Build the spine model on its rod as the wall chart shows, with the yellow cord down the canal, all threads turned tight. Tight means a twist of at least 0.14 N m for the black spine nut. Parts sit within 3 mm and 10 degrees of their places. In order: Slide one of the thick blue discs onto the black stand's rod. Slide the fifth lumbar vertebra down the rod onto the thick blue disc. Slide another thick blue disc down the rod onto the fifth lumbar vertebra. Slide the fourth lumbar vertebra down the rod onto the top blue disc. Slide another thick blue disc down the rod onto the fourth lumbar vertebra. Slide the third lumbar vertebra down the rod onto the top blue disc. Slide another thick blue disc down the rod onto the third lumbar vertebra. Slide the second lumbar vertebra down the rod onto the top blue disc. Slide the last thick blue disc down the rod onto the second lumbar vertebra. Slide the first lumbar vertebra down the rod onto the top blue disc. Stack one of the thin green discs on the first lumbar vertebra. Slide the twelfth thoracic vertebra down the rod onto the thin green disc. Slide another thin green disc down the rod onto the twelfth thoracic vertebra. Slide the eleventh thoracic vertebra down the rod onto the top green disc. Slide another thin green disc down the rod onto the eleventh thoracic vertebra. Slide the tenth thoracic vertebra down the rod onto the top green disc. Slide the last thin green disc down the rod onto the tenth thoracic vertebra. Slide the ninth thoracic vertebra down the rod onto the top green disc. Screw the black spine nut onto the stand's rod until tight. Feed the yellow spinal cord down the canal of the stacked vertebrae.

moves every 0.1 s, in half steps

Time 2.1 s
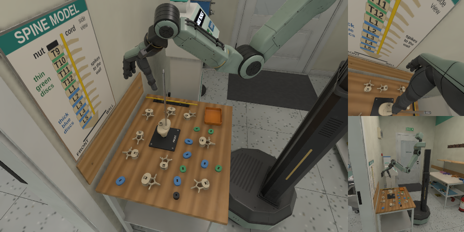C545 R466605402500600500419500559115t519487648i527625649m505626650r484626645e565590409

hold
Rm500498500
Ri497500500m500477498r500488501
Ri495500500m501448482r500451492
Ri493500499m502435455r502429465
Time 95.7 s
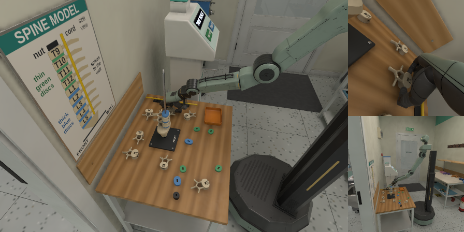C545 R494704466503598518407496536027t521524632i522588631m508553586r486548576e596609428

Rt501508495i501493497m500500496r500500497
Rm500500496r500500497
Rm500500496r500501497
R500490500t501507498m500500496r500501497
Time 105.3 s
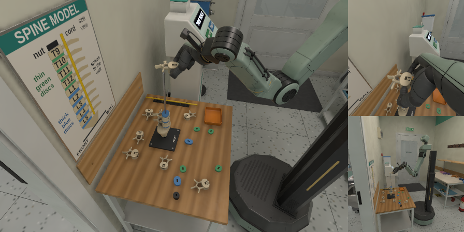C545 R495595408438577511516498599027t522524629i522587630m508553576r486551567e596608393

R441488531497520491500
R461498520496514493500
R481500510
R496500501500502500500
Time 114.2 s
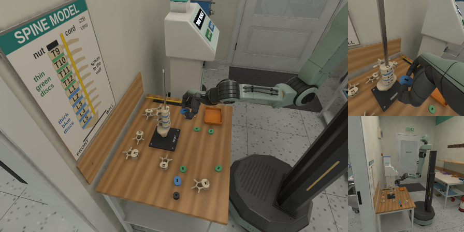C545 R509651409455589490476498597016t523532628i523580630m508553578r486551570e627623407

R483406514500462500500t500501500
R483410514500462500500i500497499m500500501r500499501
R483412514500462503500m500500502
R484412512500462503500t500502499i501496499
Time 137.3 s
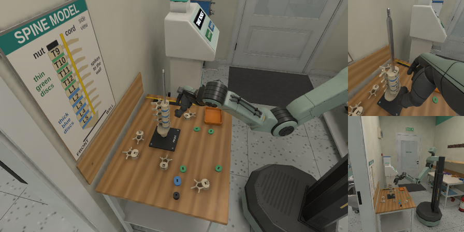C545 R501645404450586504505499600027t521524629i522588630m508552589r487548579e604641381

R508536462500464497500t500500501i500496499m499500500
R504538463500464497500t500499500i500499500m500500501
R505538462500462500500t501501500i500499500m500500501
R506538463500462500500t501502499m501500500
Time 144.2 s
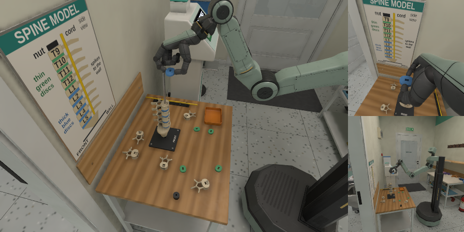C545 R493596402480588457408498538016t523531629i523580631m508553581r487550573e588614408

R465500556499506501500
R475506538499504501500
R488506517t500502499
R498502504m500500499r500500499
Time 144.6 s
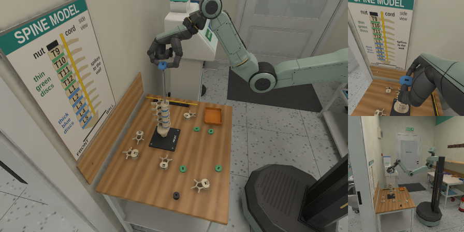C545 R487596411480588457409499540016t523531629i523580631m508553582r487550573e587610413

Rt500503499i501496499m500500498r500501498
R500500500t500502499m500500499r500500499
R500502500m500500501
R500508500499498501500r500499501
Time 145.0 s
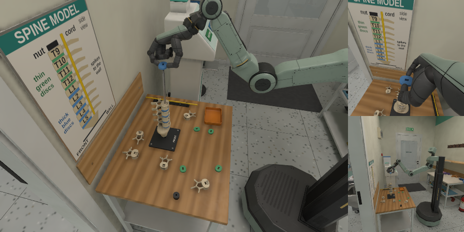C545 R488597411479588457409498541016t523531629i523580631m508553580r487550571e587611413

R499514499499496501500r500500501
R499514499
R500512500
hold
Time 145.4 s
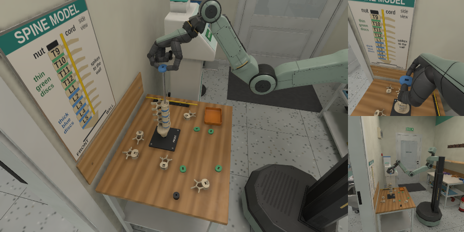C545 R487600411479587456408498539016t523532629i523580631m508553582r487550572e588613413

hold
hold
R500512500
R500522500
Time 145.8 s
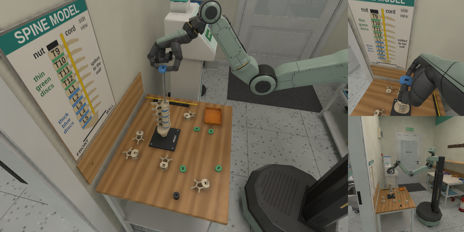C545 R487601411479587456408498539016t523532629i523580631m508553582r487550572e588614413

R500526500
R500526500
R500538500
R500552500
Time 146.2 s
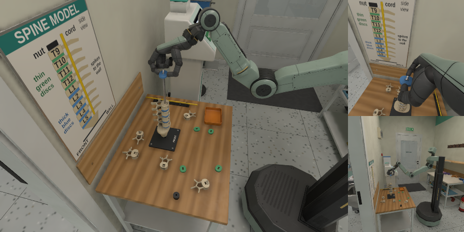C545 R487608411479587456408498539016t523532629i523580631m508553582r487550572e590618413

R500566500
R500576500
R500580500
R500580500
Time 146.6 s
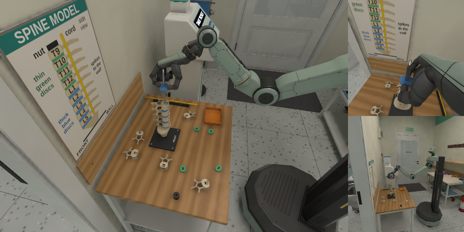C545 R487624411479587456408498539015t523532629i523580631m508553582r487550572e596628412

R500578500
R500570500
R500554500
R500538500t500501499i500497499
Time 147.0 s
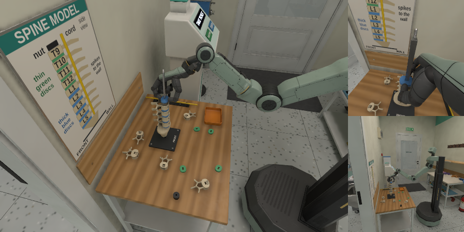C545 R487639411479587456408498539015t523532629i523580631m508553582r487550572e601635410

R500518500t500501500i500499500
R500508500t500499500i500501500
hold
Rt500499500i500501500
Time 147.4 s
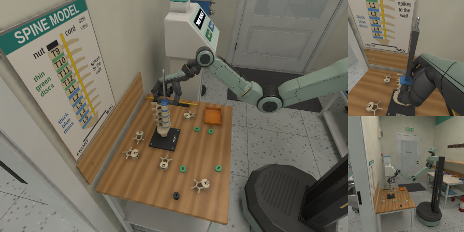C545 R487642411479587456408498539017t523530629i523581631m508553582r487550572e602636410

Rt500499500i500501500
Rt500497500i500502500
R500500500
Ri500502500
R501498504t500501500m500500504r500499503
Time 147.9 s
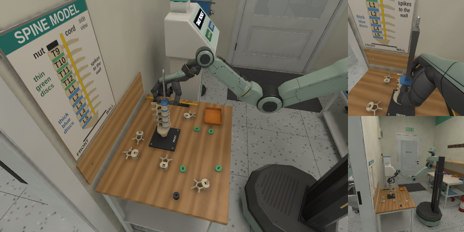C545 R487642411479587456408498539021t523528629i523583631m508553582r487550572e602636410

R508490520t499501500m500500506r500499505
R519480534t499499500i499502500m500500506r500499506
R536472535500506500500t499495500i499505499m500500504
R550470524499516501500t499492503i498508502
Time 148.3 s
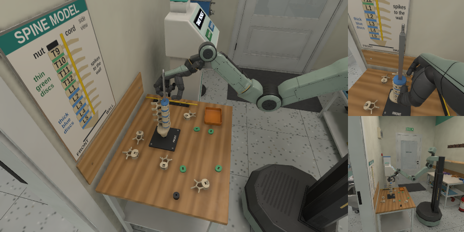C545 R492638417478587456409498541023t522527629i522586631m508552588r487549578e603637413

R558476491499526501500t499494503i499506503r500500501
R560490456500532500500m500500501
R552506433500534500500
R541522422500534500500
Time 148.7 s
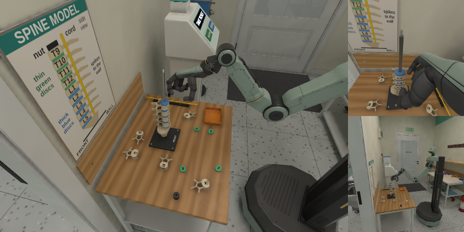C545 R504635411467586462421496561032t521521632i521592634m508552589r487549579e611647404

R529538417497536500500
R517550414497536500500
R507560412500534500500
R502566412500532500500
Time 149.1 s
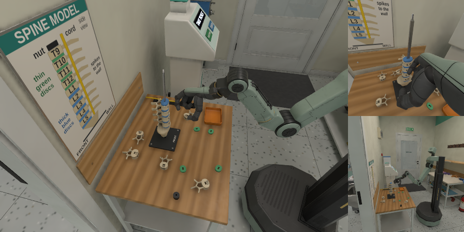C545 R508645393457586472441497580032t521521632i521592634m508552590r487549579e619655389

R499568415499532501500
R497570419499530501500
R496572421499528501500
R495572422498528504500
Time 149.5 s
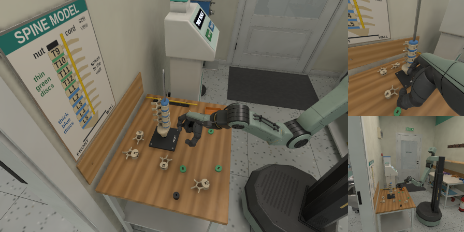C545 R507661375450585482461497592032t521521632i521592634m508552590r487549579e624657377

R493572423498528504500
R496572424500528503500
R496568426500528503500
R497566431498526504500
